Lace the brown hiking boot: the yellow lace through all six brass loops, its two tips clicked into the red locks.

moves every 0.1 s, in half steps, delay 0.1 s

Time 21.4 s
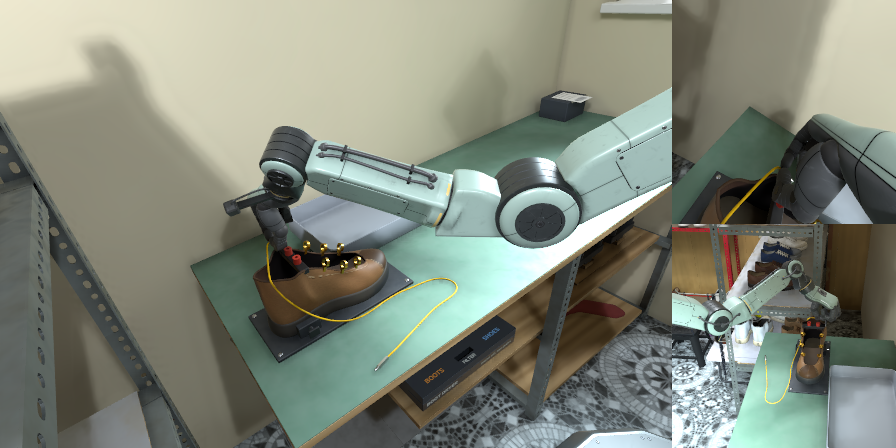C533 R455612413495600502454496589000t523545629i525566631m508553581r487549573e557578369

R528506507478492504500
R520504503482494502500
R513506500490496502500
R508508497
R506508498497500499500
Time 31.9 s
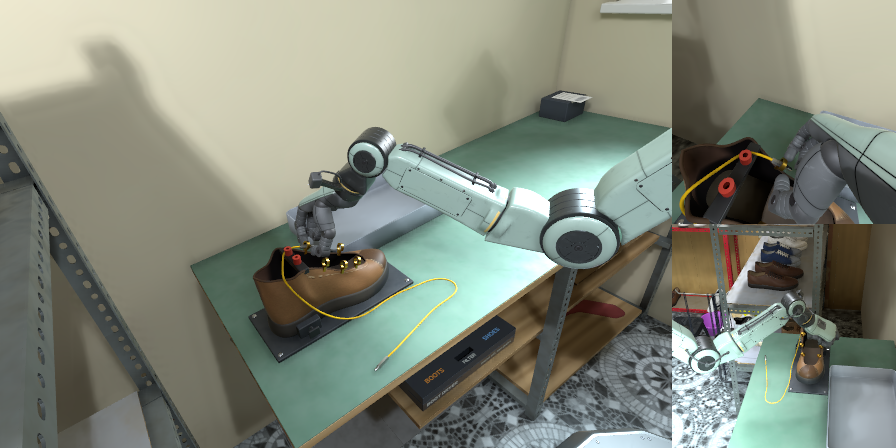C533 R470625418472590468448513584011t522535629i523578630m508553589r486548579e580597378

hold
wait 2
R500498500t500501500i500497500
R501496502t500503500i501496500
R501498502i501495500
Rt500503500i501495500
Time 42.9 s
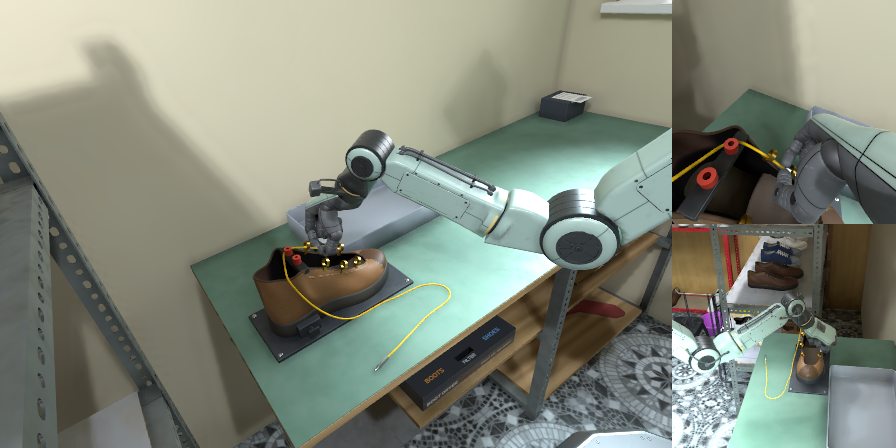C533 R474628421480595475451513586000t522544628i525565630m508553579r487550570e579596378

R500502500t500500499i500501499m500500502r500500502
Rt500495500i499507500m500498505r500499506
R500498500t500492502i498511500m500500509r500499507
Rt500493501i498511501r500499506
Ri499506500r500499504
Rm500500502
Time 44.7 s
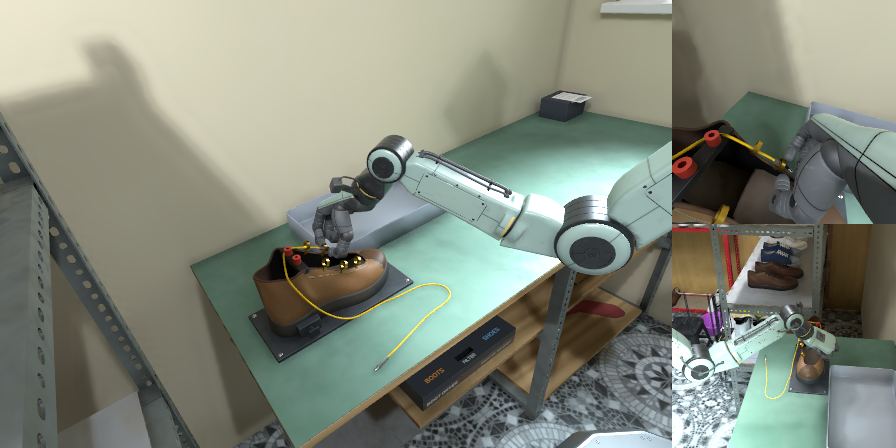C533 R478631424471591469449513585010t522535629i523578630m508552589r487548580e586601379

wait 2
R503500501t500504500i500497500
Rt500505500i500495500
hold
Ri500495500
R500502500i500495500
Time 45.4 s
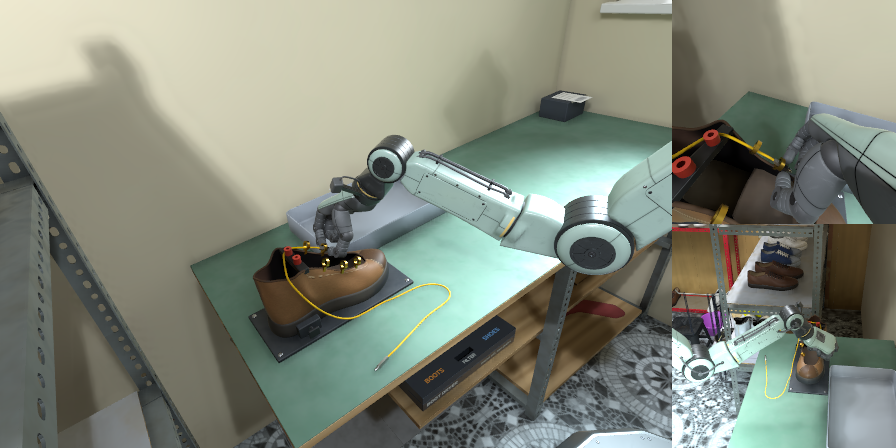C533 R478631424471591469449513585004t522540629i524574630m508552589r487548580e587601379

Rt500501500i500495500
Rt500503500i500495500
Rt500504500i500495500
Rt500504500i500495500
Rt500500499i500499499
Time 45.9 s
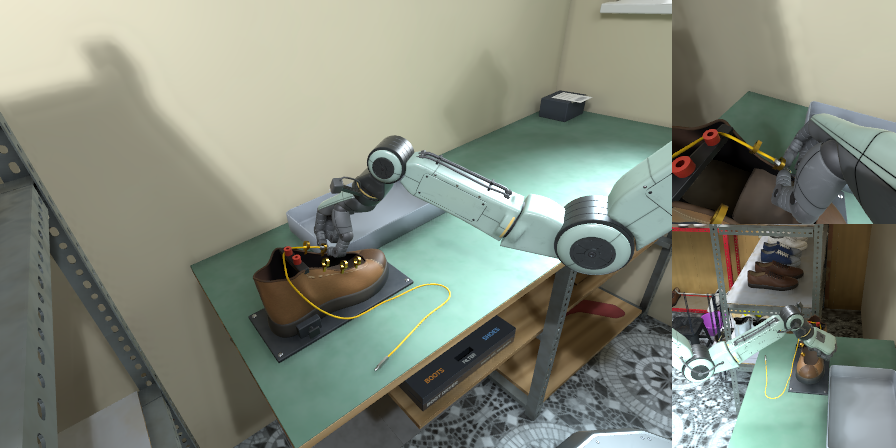C533 R478631424471591469449513585000t522543629i525567631m508552589r487548580e587601379

Rt501502498i501497498m500500499r500500499
Rt501505497i501495496m500500496r500500496
R500498500501502497500t501507496i501494496
R503498501502502495500t501506497m500500496r500500496
R507498502505504492500t501507497i501494497m500500496r500500497
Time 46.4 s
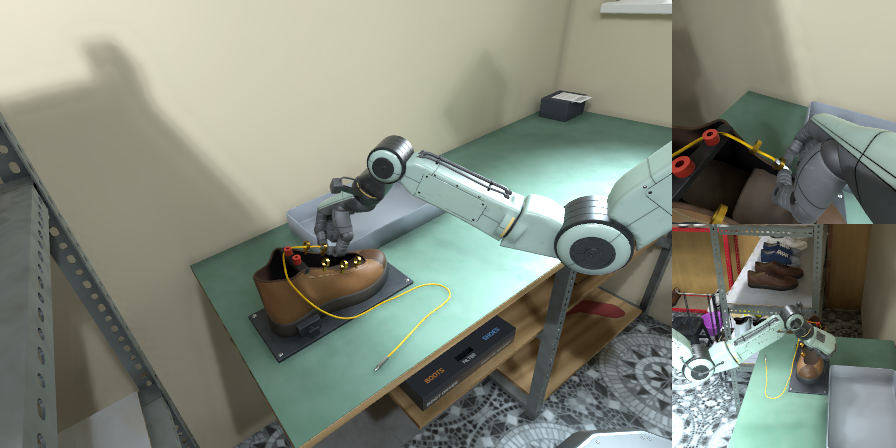C533 R478631424472591469450513586000t522544628i525565630m508552586r487548576e586601379

R510498503507508489500t501506498m500500496r500500497
R510496505508508486500m500500496r500501497
R512498504508506486500
R510502505507502489500i501493497m500500496r500501497
R508506504505498492500
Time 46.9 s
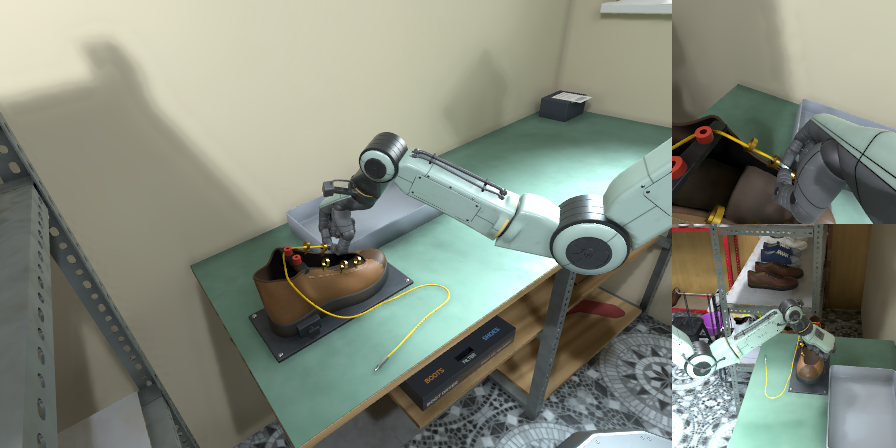C533 R481631425480595476457513589000t522544628i525565630m508552580r487549572e584599378

R507506502504498492500m500501497r500501497
R505504502502498495500
R501502502
Rm500501499r500502499
hold
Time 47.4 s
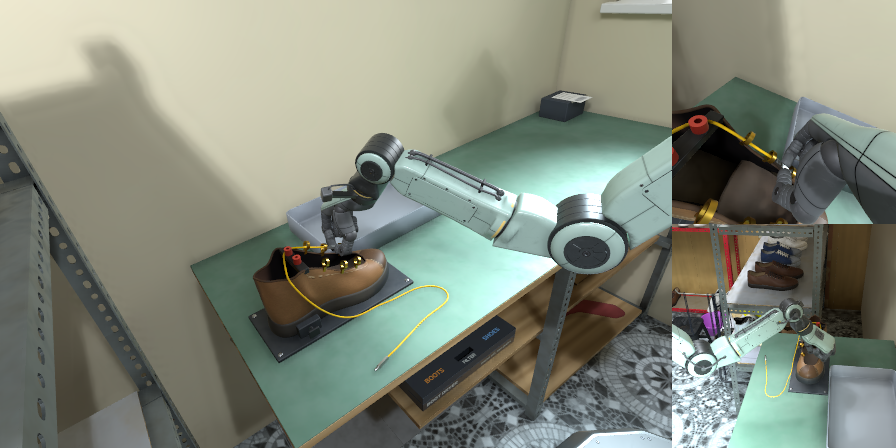C533 R483632426486597479456513589000t522544628i525565630m508553576r487550568e583599378

hold
R500502500t501503499i501497498r500499500
Rt500500499i500499500
Rt500499500i500501500
R502498499
Rt500499500i500501500
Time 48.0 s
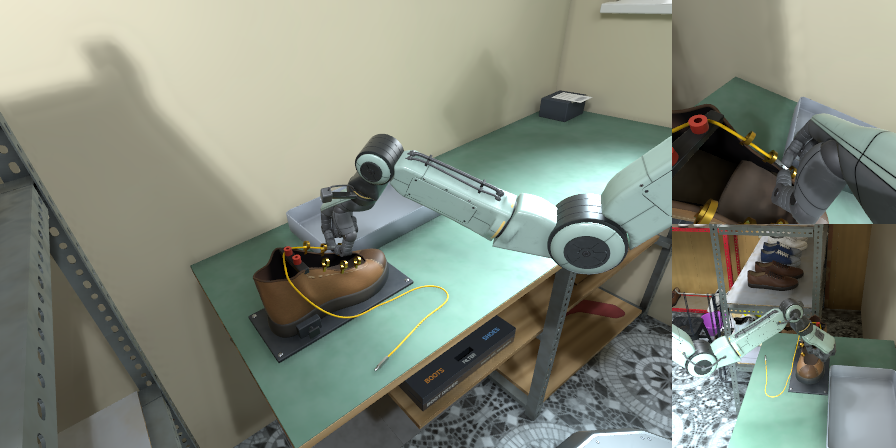C533 R483632426486597479456513589000t522542628i525566631m508554576r487551568e583599378

Ri500501500
Rt500495500i499505500m500499501r500500501
Rt500492500i498511499m500499506r500498506
R501494502t500494500i498512499m500498509r500497508
R503486503t500498501i499506500m500498509r500498508
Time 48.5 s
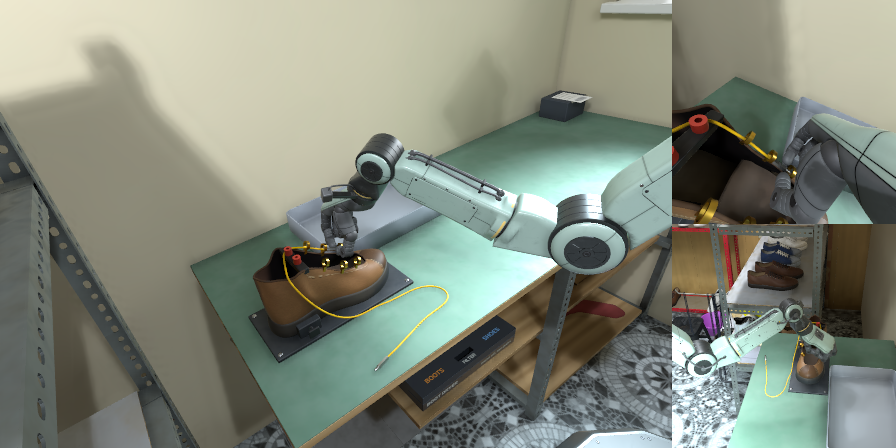C533 R483632426486597479456513589008t522536628i524574630m508553579r487549571e583599377

R505476502t500502500i500500501m500500507r500500506
R506470504t500502500m500501505
R504474505i500498500r500500502
R503482503499500498500r500500501
hold
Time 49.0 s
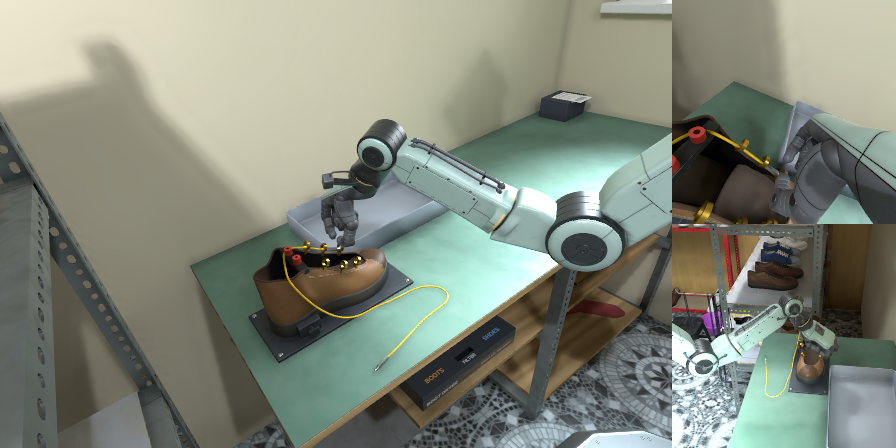C533 R484626427486597479456513589008t522537628i523576631m508553589r487548579e582598378

R500496500
hold
hold
hold
R500490500e502490499
R500474500e502474499
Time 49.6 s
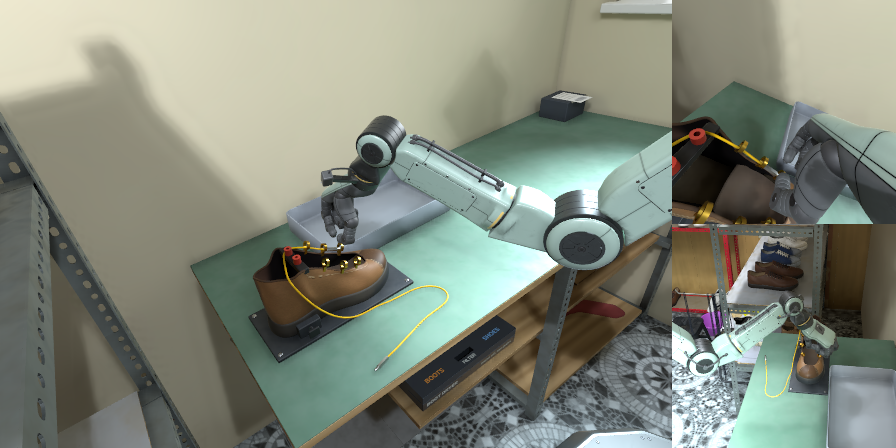C533 R484625427486597479456513589008t522537628i523576631m508553589r487549579e582598379

R500462500e502462499
R500462500e502462499
R500472500e502470499
R500488500
hold
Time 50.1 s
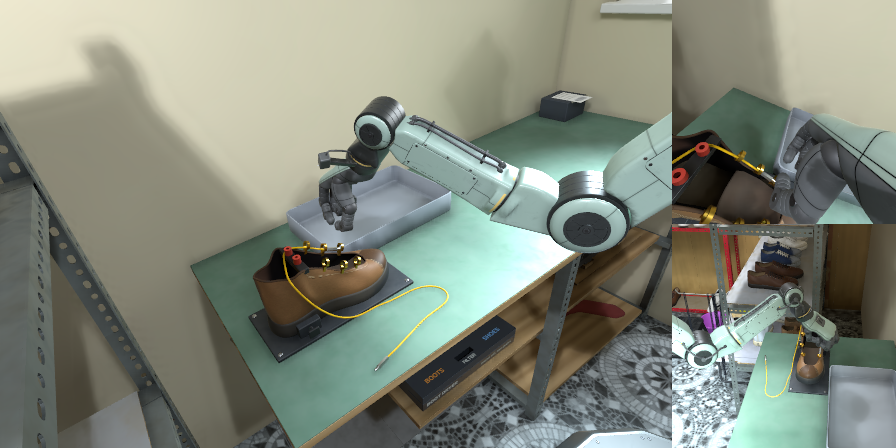C533 R484616427486597479456513589008t522537628i523576631m508553589r487549579e582589379

hold
hold
hold
R501500497501498502500
R500500496503492501500
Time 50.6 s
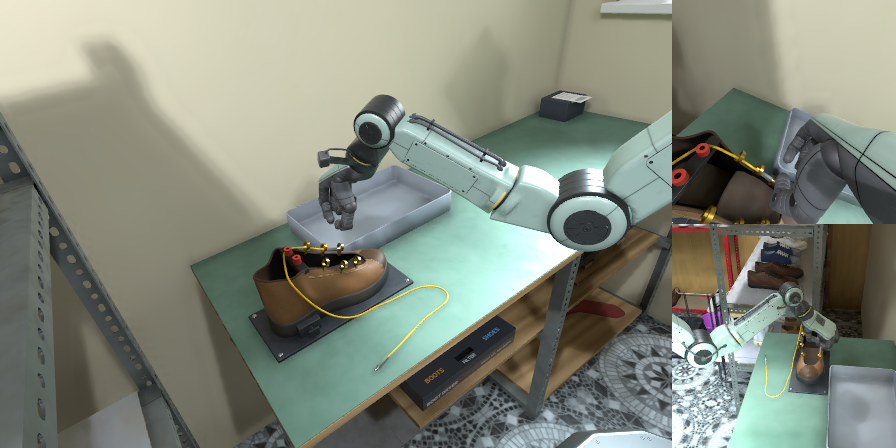C533 R484616427486597479456513589008t522537628i523576631m508553589r487549579e582589379

R502500493503486501500
R503498490501480502500
R504500488501472504500
R505500485503468503500
R506500483503466503500
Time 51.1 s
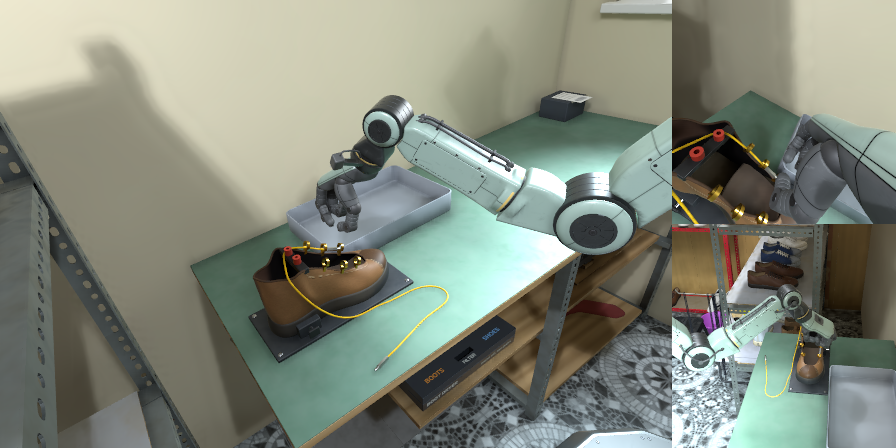C533 R485616424488597479439510579008t522537628i523576631m508553589r487549579e584591379

R505500483504466505500
R505502483503466503500
R506500483501464504500
R506500483501464504500
R506500483501466504500
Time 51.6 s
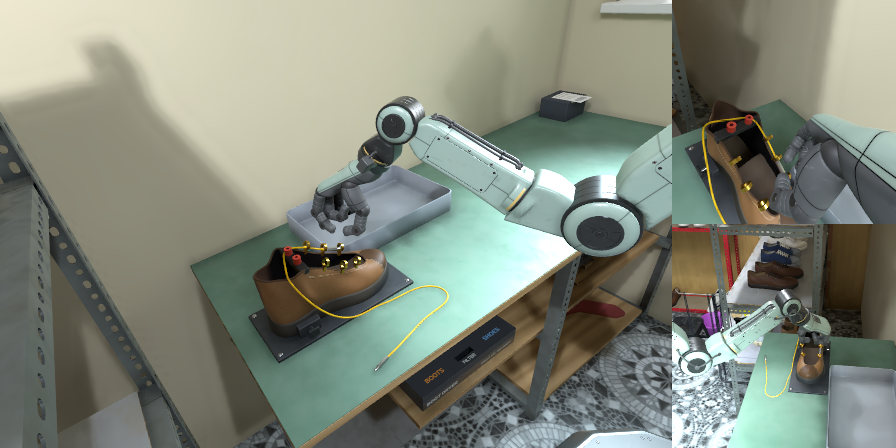C533 R487616419492597479416505554008t522537628i523576631m508553589r487549579e588593379

R505500483501466504500
R505500483503466503500
R504500482503466503500
R504500482501466504500
R506500483501466504500
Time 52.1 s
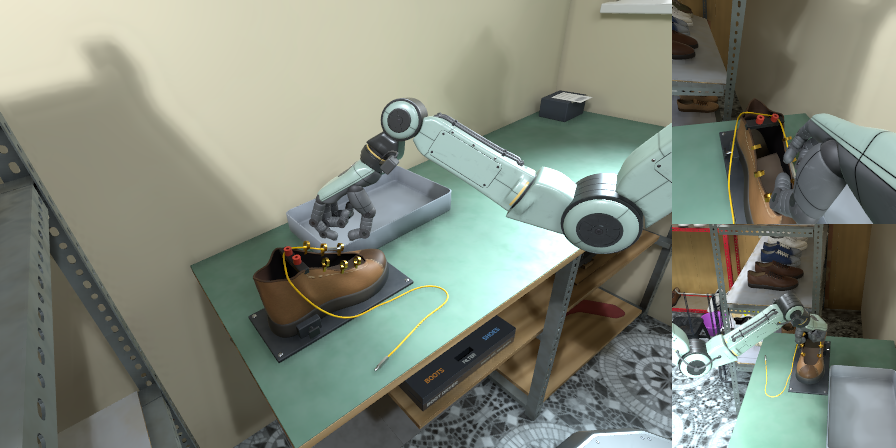C533 R488617414496598480403501524008t522537628i523576631m508553589r487549579e589593381

R507500485503466503500
R506500483503466503500
R504500482501466504500
R504502482501464504500
R505500483503464503500
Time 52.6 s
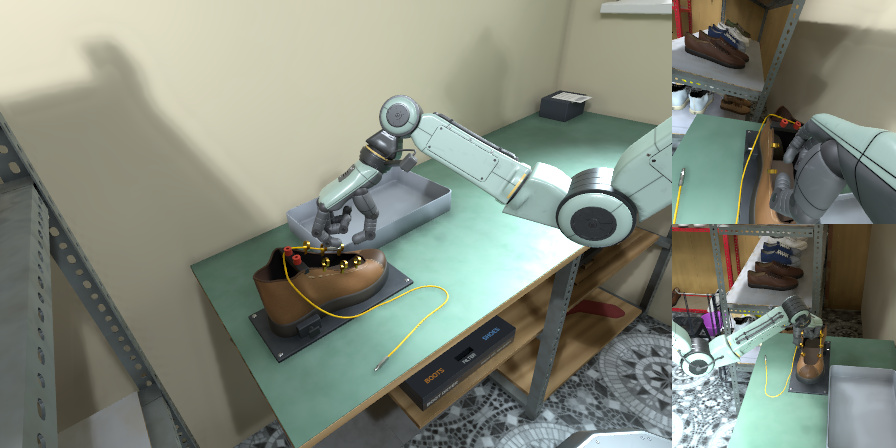C533 R490617410499598482401497490008t522537628i523576631m508553589r487549579e588591383

R506500483503466503500
R506500483501466504500
R506500483501466504500
R505500483503466503500
R504500482503466503500
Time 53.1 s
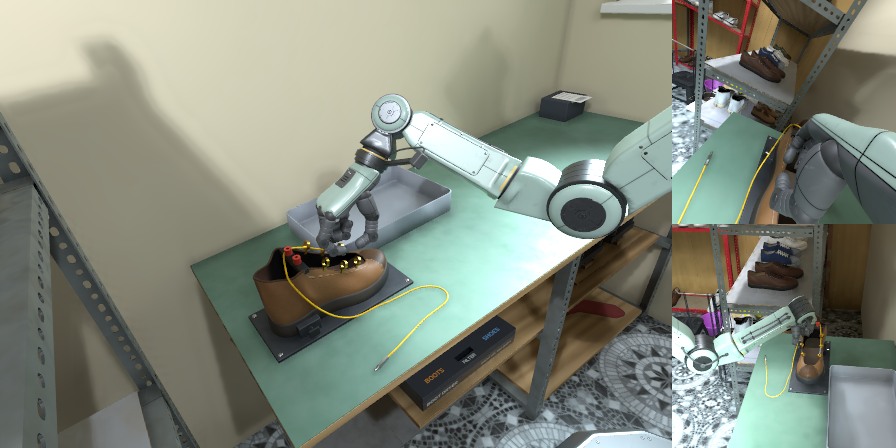C533 R492617405501599485410494457008t522537628i523576631m508553589r487549579e585589386

R506500481503466503500
R506502481503466503500
R506502481503466503500
R504506477503464503500
R503510473503464503500
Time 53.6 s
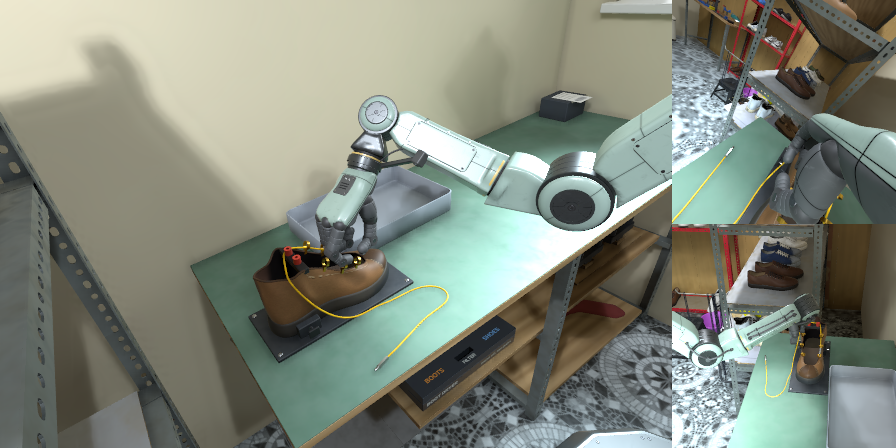C533 R493618400502599490429494430008t522537628i523576631m508553589r487549579e581585387

R504514471503466503500
R505520468503466503500
R503524463503466501500
R501526461503466501500
R501532457503466503500
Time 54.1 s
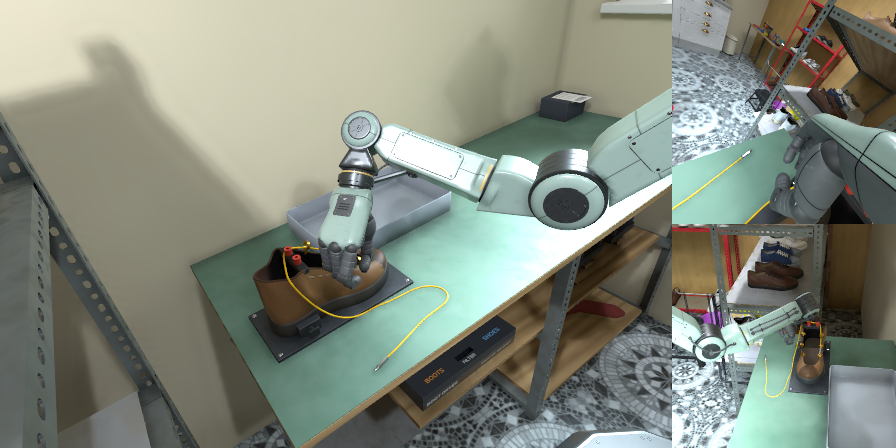C533 R494623391502600493457495410008t522537628i523576631m508553589r487549579e577583385

R501536455502466506500
R502536452501464504500
R502536454503466503500
R502536454503466503500
R502536452503466503500
